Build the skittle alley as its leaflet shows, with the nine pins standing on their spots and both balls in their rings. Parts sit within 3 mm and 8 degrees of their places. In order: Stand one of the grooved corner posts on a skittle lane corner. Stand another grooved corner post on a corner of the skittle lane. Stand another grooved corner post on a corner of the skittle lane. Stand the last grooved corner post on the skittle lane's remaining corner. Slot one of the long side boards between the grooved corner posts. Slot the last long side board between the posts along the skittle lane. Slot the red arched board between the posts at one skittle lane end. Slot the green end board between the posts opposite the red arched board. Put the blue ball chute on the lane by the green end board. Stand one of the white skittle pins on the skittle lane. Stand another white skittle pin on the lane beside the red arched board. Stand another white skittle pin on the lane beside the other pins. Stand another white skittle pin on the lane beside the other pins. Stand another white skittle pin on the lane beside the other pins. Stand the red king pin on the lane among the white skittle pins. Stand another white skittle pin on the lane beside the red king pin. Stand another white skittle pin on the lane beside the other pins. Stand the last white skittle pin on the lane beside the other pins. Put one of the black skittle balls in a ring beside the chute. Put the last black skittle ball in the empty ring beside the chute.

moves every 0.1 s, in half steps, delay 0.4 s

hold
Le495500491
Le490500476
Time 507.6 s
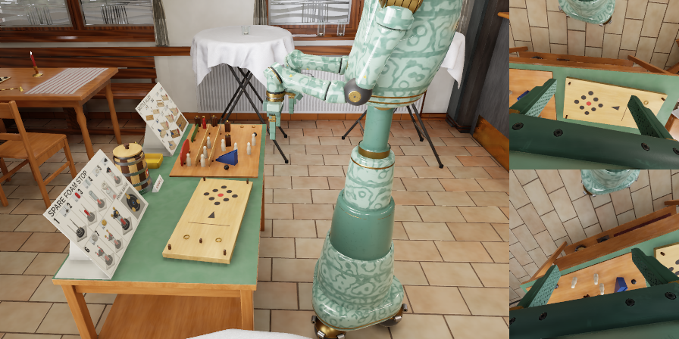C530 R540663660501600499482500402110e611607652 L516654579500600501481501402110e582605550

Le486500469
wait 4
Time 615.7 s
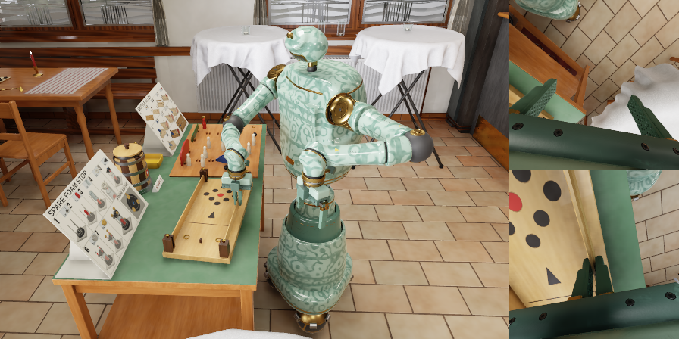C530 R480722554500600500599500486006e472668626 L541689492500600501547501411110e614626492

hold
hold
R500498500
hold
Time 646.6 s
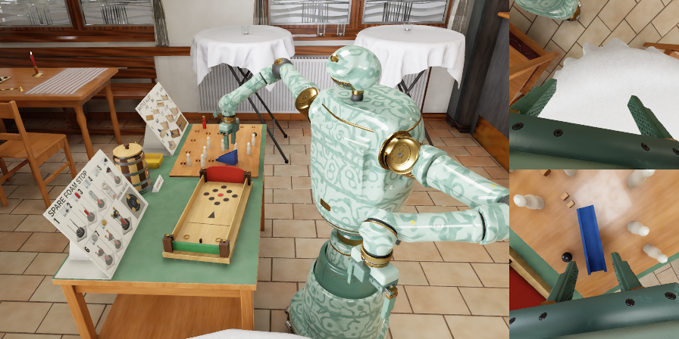C530 R465711659500600500544500590052e527616661 L567689409500600501546501411110e639626409

R500554500
R500538500
R502518499
hold
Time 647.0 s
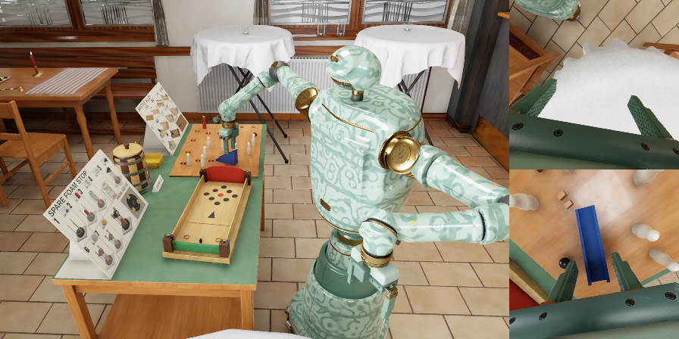C530 R465719659500600500544500590052e524619661 L567689410500600501546501411110e639626409

R501500502
hold
R500500500500500500460
R500498500500500500460
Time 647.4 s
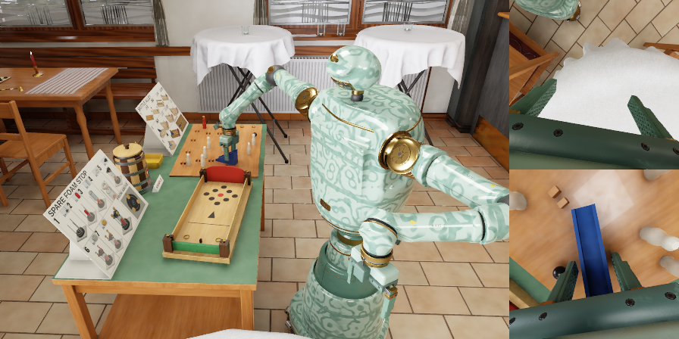C530 R465726659500600500544500590052e520624660 L567689410500600501546501411110e639626409

R502498499500500500460
hold
R500494500
R500476500
R501452497
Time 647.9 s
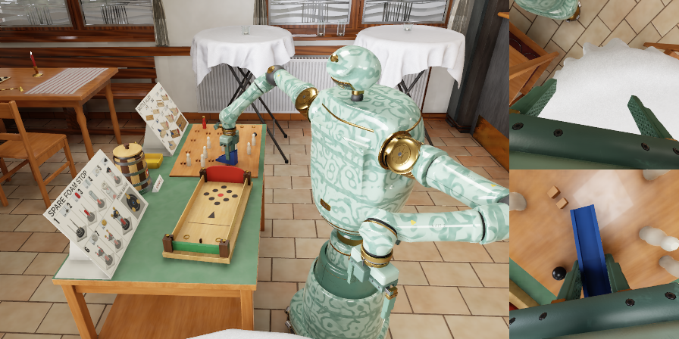C530 R465726659500600500544500590033e520624660 L567689410500600501546501411110e639626409

R500432478500506500500
R496424454499512498500
R492432429499516498500
R490446413499520498500
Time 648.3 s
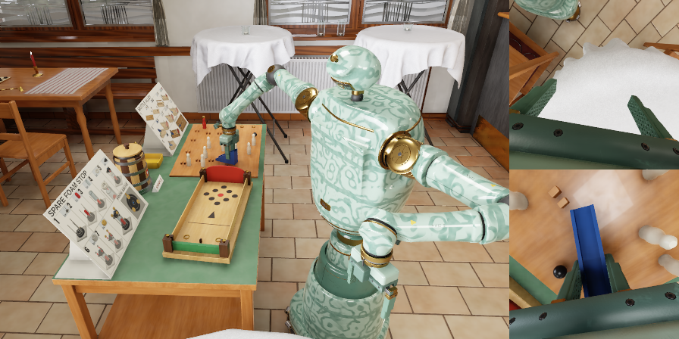C530 R465724659500600500544500590034e521622660 L566689410500600501546501411110e639626409

R491452405500522500500e492502497
R490452404500524500500
R490454404497524499500
R489462402497522499500
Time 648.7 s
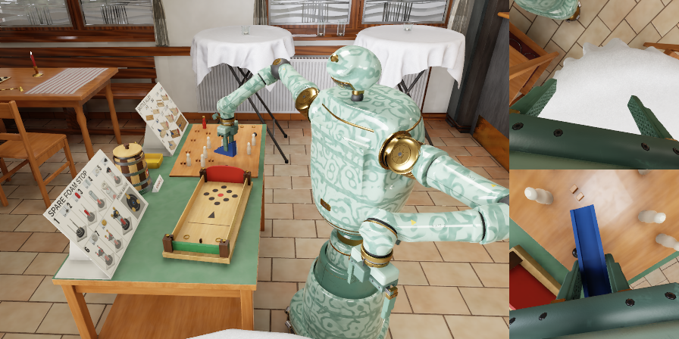C530 R464709650500600500551500586034e525616661 L567689410500600501546501411110e639626409

R490478399499524498500
R491492396500526500500
R490498395498526501500
R489500393498526501500
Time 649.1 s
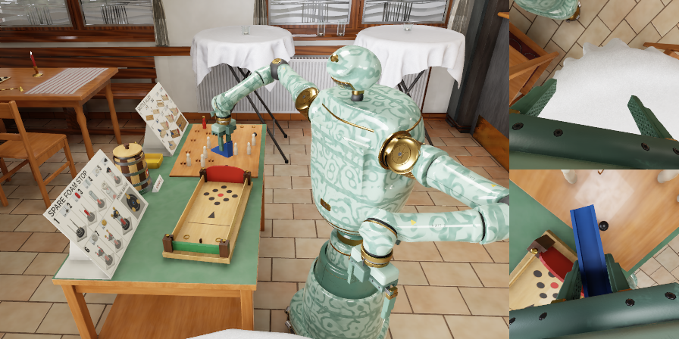C530 R462699629500600501565500576034e522617660 L567689410500600501546501411110e639626409

R487502394497526499500
R488504396500524500500
R490508395500524500500
R490512395498526501500e440550430
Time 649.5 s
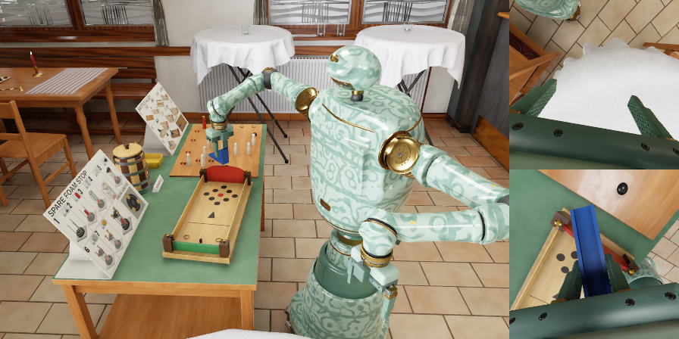C530 R460696606500600501578500563034e511627655 L567689410500600501546501411110e639626409

R490514395498526501500
R489514397500526500500
R490514395500526500500
R491514396498526501500
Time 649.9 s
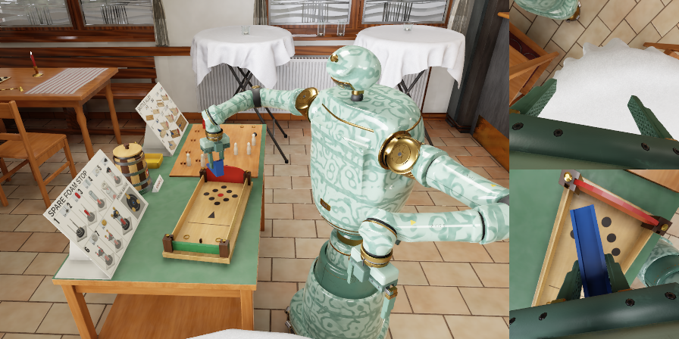C530 R457697583501600500588499547034e497644643 L566689410500600501546501411110e639626409

R491514396498524501500
R489514397498524501500
R488514396498526501500
R488514396498526501500
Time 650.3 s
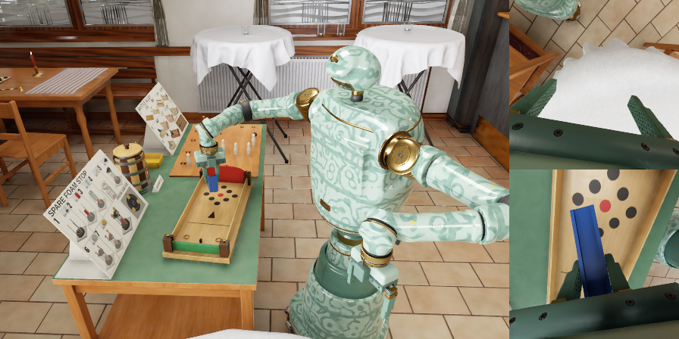C530 R454700560501600501596499529034e485652625 L566689409500600501546501411110e639626409

R489514397498526501500
R490518399498524501500
R492526412498522501500
R493536431499518503500
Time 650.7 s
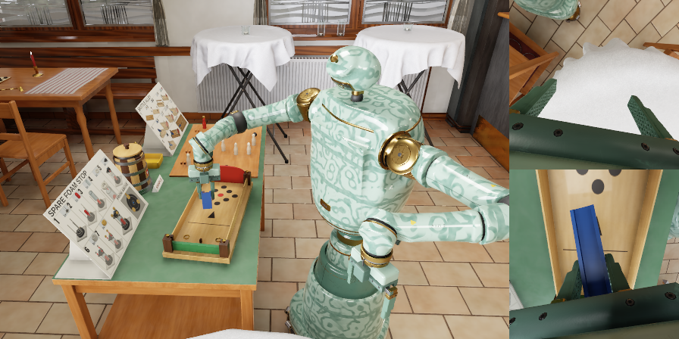C530 R452704537501600500600499510034e478656604 L566689409500600501546501411110e639626409

R494540458499510503500
R497536481498504501500
R498522496
hold
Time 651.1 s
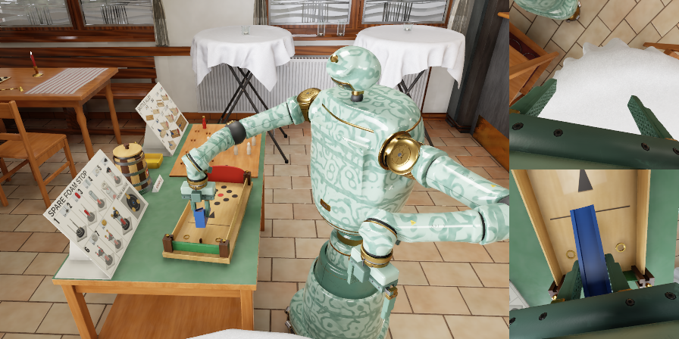C530 R450708515501600501600499492034e477657582 L567689409500600501546501411110e639626409

hold
hold
hold
hold
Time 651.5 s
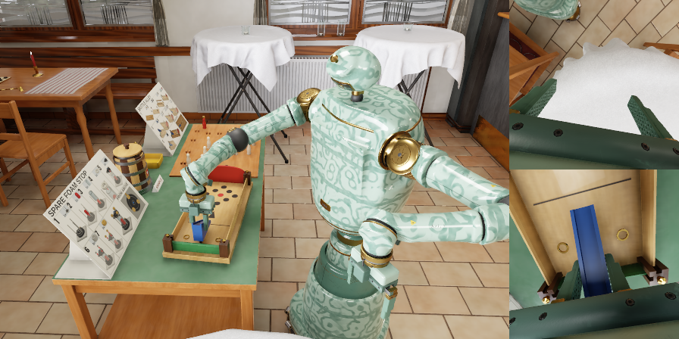C530 R449715509500600500599500487034e479660575 L566689409500600501546501411110e639626409

R501502502
R501506502
R500508500
R500510500
R501510502
R501510502
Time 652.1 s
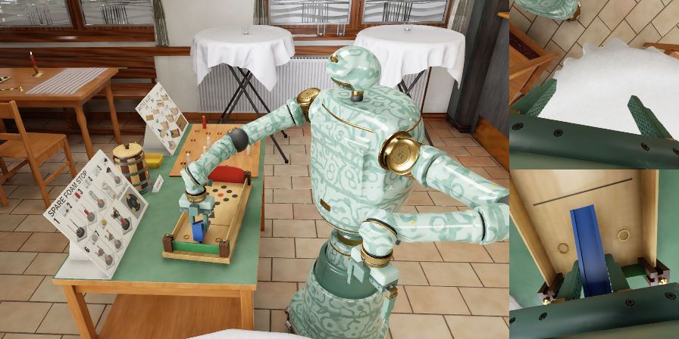C530 R449716509500600500599500487034e479660575 L567689409500600501546501411110e639626409

R501510502
R502510499
R501510497
R500510500
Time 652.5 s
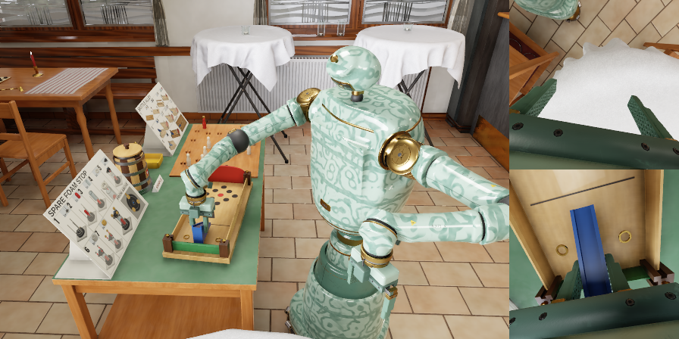C530 R449718509500600500599500487034e480661575 L566689409500600501546501411110e639626409

R500510500
R500510500
hold
R502502499
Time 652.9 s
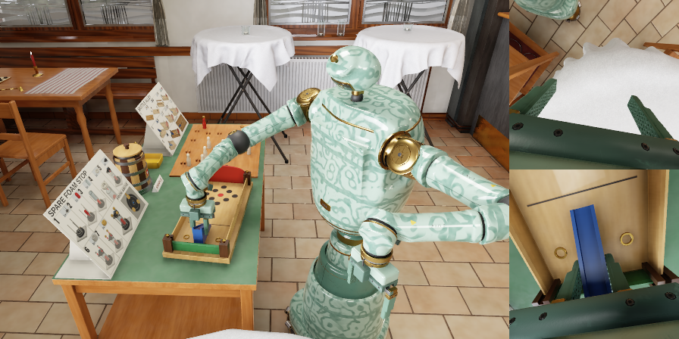C530 R449721509500600501599500487034e480662574 L566689410500600501546501411110e639626409

hold
hold
R500498500500500500500
hold
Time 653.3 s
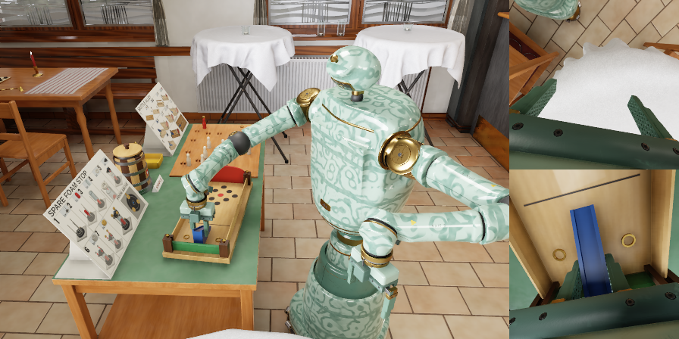C530 R449723509500600501599500487034e481663574 L567689409500600501546501411110e639626409

hold
hold
R500498500500500500512
hold
hold
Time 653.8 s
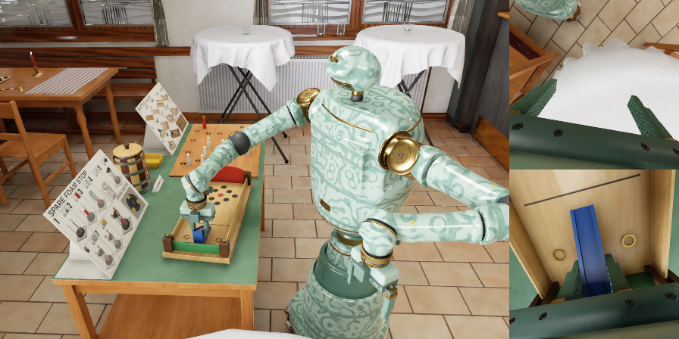C530 R449723509500600501599500487034e481663574 L566689409500600501546501411110e639626409

R501500502
R501496502498500501500
R502476499
R502452499498502501500
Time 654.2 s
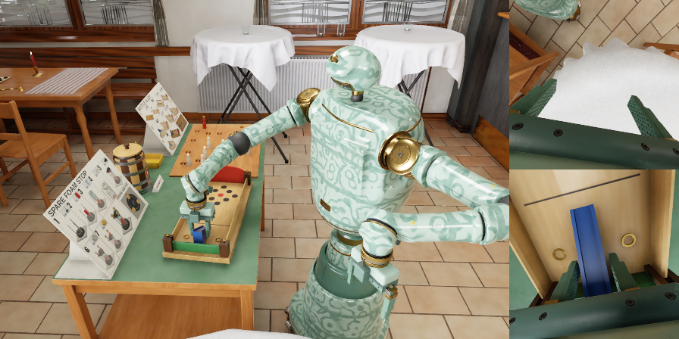C530 R449723509501600501599500487046e481663573 L567689409500600501546501411110e639626409

R500426509
R499412523499502498500
R495428555499506498500
R490456584502510499500
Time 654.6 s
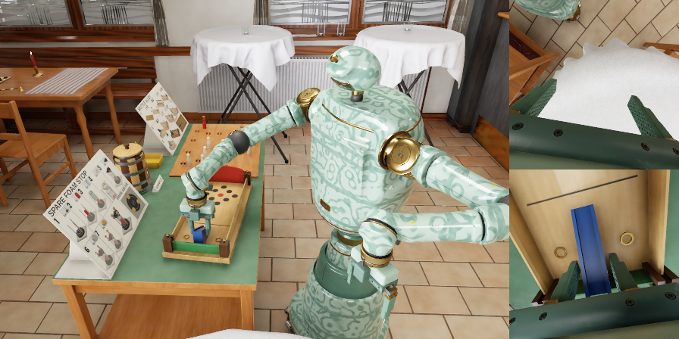C530 R449719509500600500599500487046e480662574 L566689409500600501546501411110e639626409

R489482603502510499500
R489496608501510497500
R488504610501512497500
R489504612500512500500
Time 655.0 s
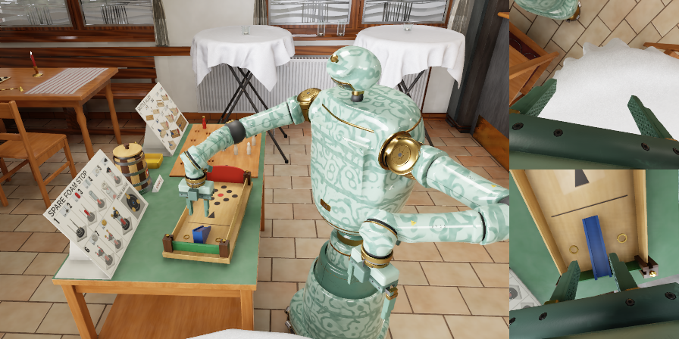C530 R448704518500600499599500483046e477655582 L567689409500600501546501411110e639626409

R489504612500512500500
R488504610501512497500
R488504610501512497500
R487504609500510500500
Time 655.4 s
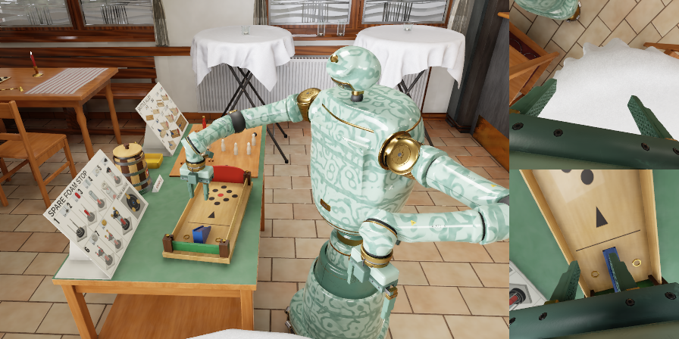C530 R445703541500600500597500475046e477653603 L566689409500600501546501411110e639626409

R487504609500510500500
R489504608502512499500
R490502609502512499500
R489502608500512500500
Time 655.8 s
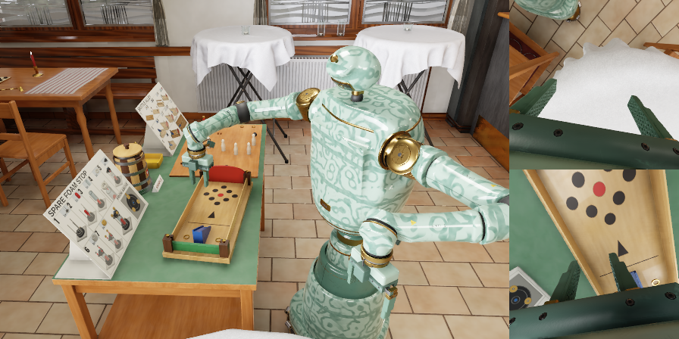C530 R442704565500600499594500467046e483651622 L566689409500600501546501411110e639626409

R487504609500512500500
R487504609500510500500
R489502608501510502500
R489502608501512502500
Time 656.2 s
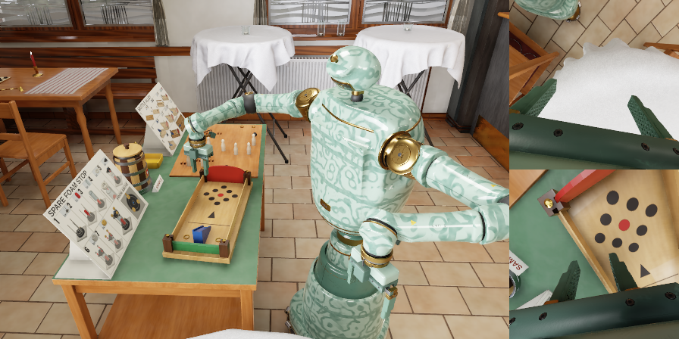C530 R440704589500600499591499458046e492646637 L566689409500600501546501411110e639626409

R488502610500512500500
R487502609500512500500
R489504608502512499500
R488506606503512501500
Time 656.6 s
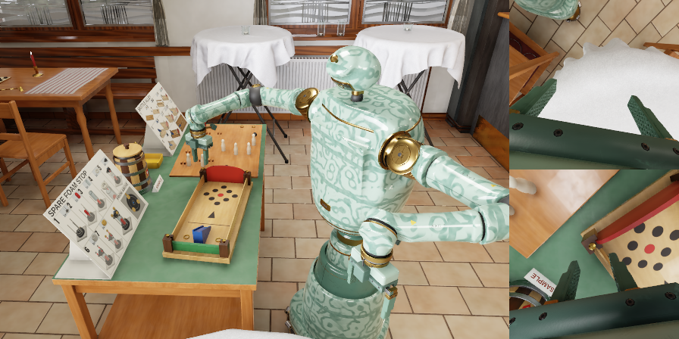C530 R437705612500600499587500451046e499641646 L566689409500600501546501411110e639626409

R490514596501510502500
R493524581501508502500
R495532550
R496534522502502499500
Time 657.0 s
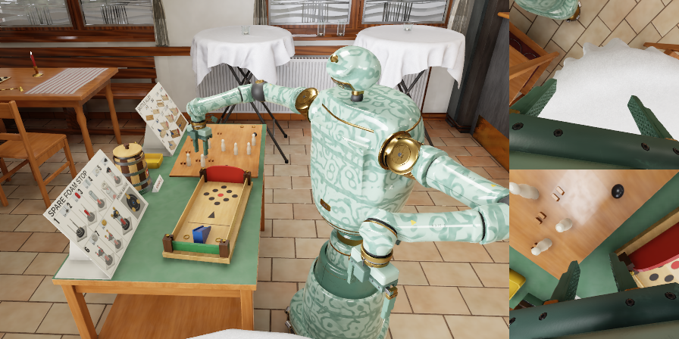C530 R434706636501600499582499443046e503637650 L567689410500600501546501411110e639626409

R499522507502502499500
hold
hold
hold
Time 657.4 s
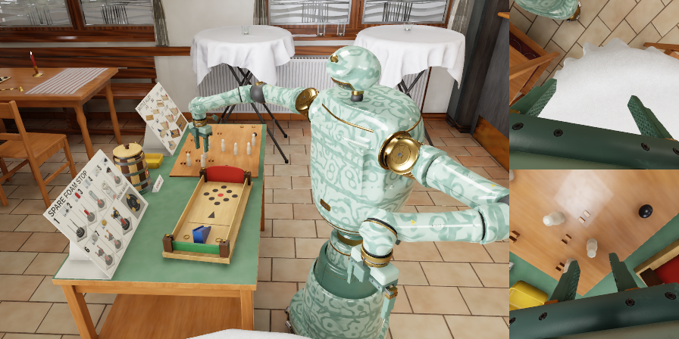C530 R432712651500600499579500439046e503639649 L567689410500600501546501411110e639626409

R496514497500500500494
R496532497
R496552497
R498564501
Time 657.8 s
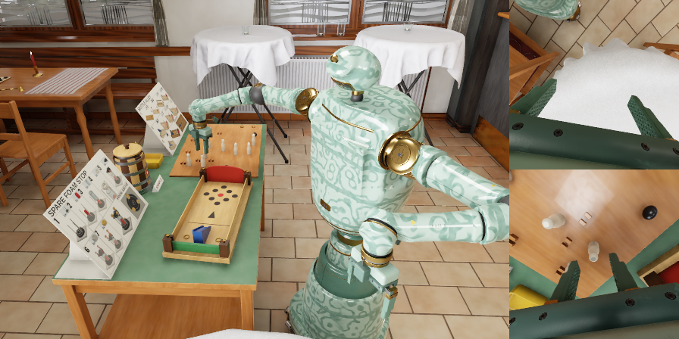C530 R432714652500600500579500439046e502640649 L567689410500600501546501411110e639626409

R500556500
R502540499
R500520500
hold
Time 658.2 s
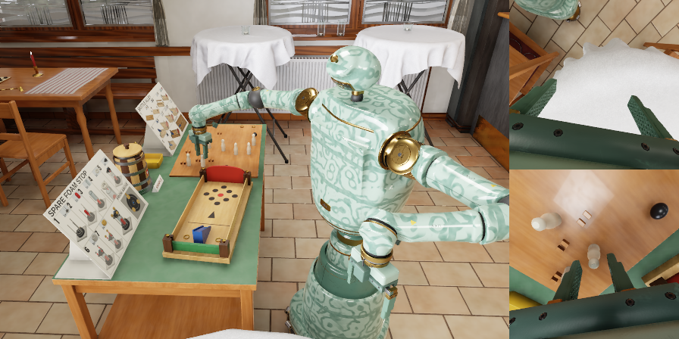C530 R432722651501600500579499439040e501644646 L567689410500600501546501411110e639626409

hold
hold
R502498499500500500460
hold
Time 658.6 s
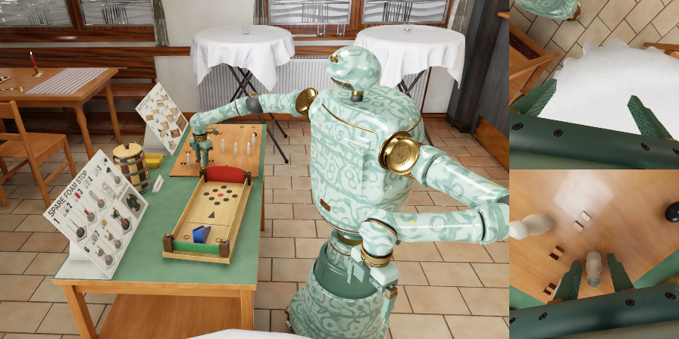C530 R432730651501600500579499439040e499649643 L567689410500600501546501411110e639626409

hold
hold
R500486500
R500462500
R504440486
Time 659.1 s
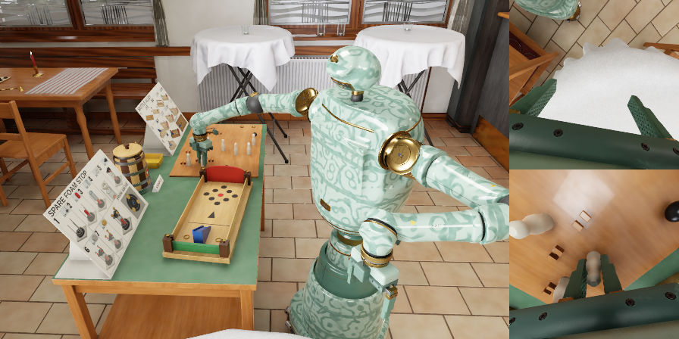C530 R432730651500600500579500439021e499649644 L567689409500600501546501411110e639626409

R516426462
R525430437
R531440418
R533450408
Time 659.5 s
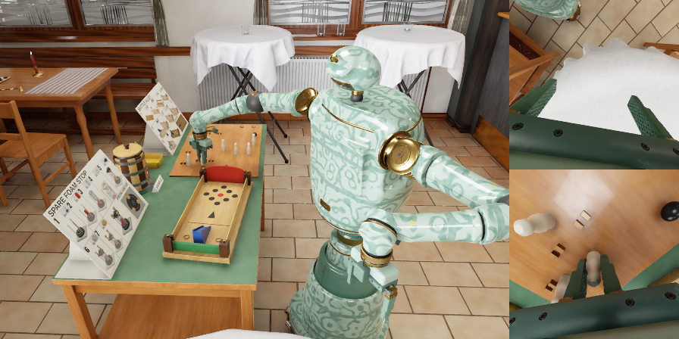C530 R432726651500600500579500439020e500647645 L566689410500600501546501411110e639626409

R534452405497500499500
R535456403
R535462400
R536476397
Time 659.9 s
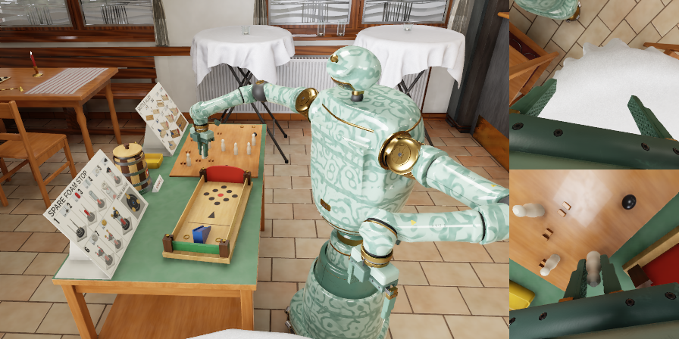C530 R436712639500600501579501439020e505637651 L567689410500600501546501411110e639626409

R537492395
R534514401
R531540409
R523564432
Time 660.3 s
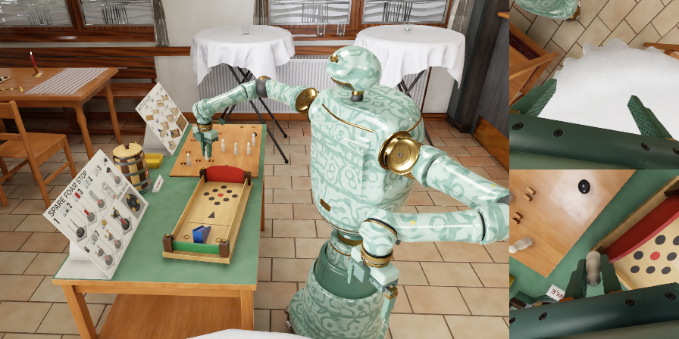C530 R444702618499600500579501439020e506634652 L567689410500600501546501411110e639626409

R512580462
R506576486e491522487
R503558496e495514491
R501534502
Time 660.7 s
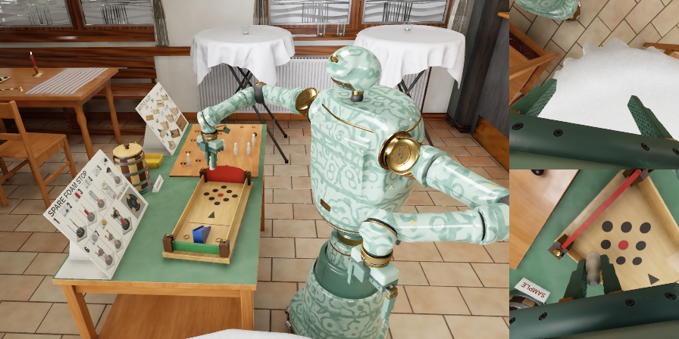C530 R451705596500600500579500439020e502640648 L567689409500600501546501411110e639626409

R501514502
hold
hold
R500508500
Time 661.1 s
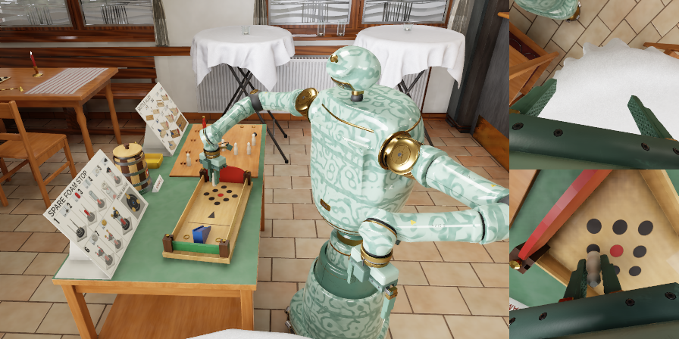C530 R453720591500600500579500439020e499647644 L566689410500600501546501411110e639626409

R499516498
R499518498
R498516501
hold
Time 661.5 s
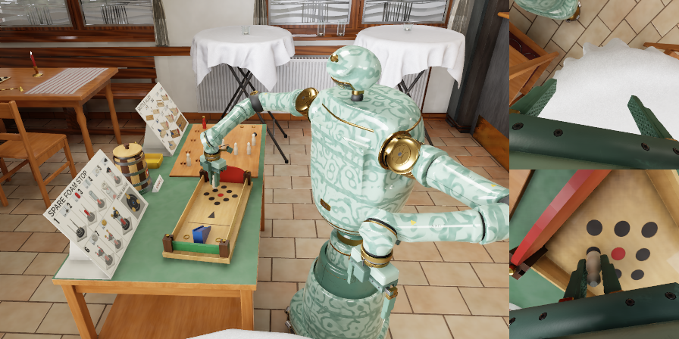C530 R453722591500600500579500439020e499647644 L567689409500600501546501411110e639626409

hold
hold
R502502499500500500520
hold
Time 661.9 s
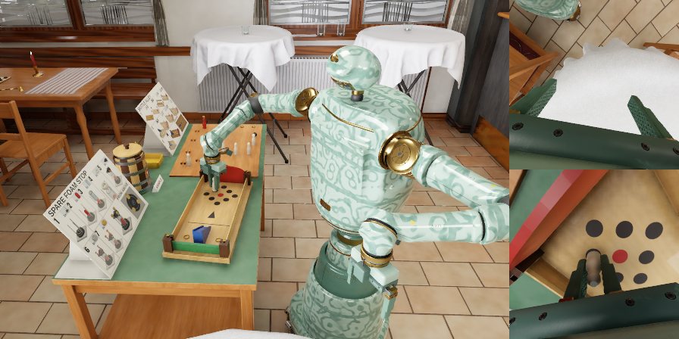C530 R453726591500600500579500439020e499649643 L566689409500600501546501411110e639626409

R500500500
hold
R500494500
R500474500
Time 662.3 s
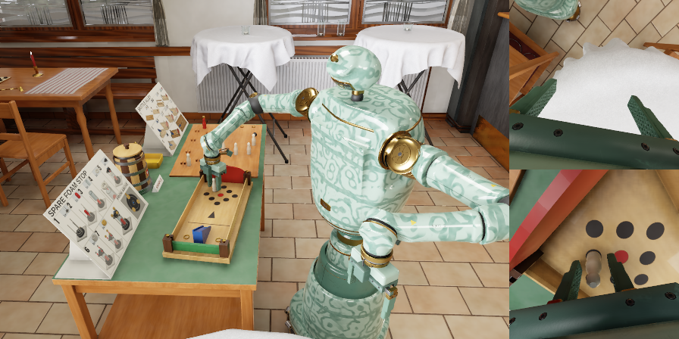C530 R453727591500600500579500439040e499649643 L567689409500600501546501411110e639626409

R501450502
R502424504
R503408510
R509414538
R517436570
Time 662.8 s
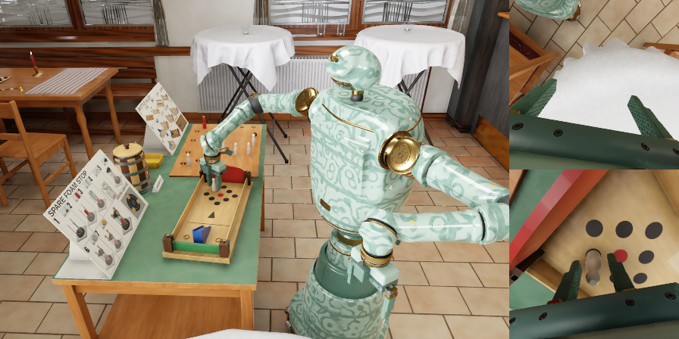C530 R453724591500600499579500439040e499649644 L566689410500600501546501411110e639626409

R520468594
R521494604
R522504606
R522504606
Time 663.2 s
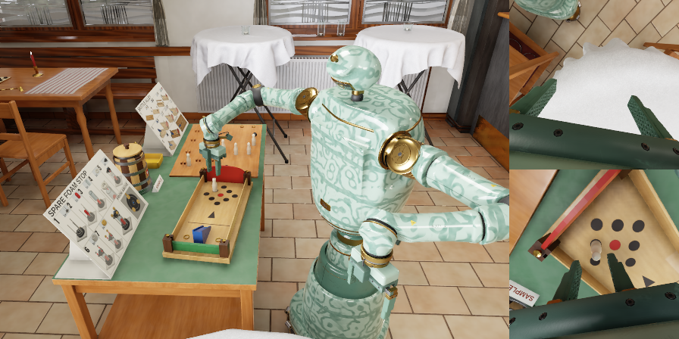C530 R453707595499600500579500439040e502640648 L566689409500600501546501411110e639626409

R522504606
R522504606e546462514
R521504609
R523506608
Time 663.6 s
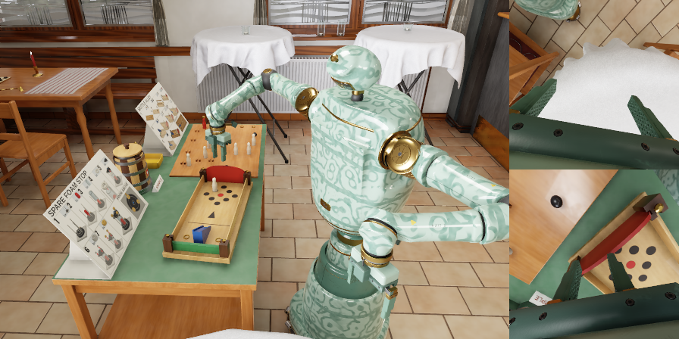C530 R458703616500600499579500439040e514625657 L567689410500600501546501411110e639626409

R523506608
R523504608503500501500
R522504606
R520506602
